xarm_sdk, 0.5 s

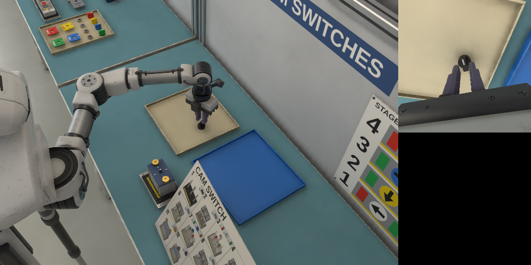R 740 250 53, -1 0 -100, 55 -83 0, 19. Base. Camera 402 -658 1153, 22 60 -77, 94 -34 0
arm.set_servo_cartesian([740.4, 250.1, 52.5, -179.8, 0.2, 33.4])
arm.set_gripper_position(144)
base.move(0.0, 0.0, 0.0)

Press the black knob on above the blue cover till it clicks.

arm.set_servo_cartesian([739.6, 248.8, 33.1, -179.8, 0.2, 37.1])
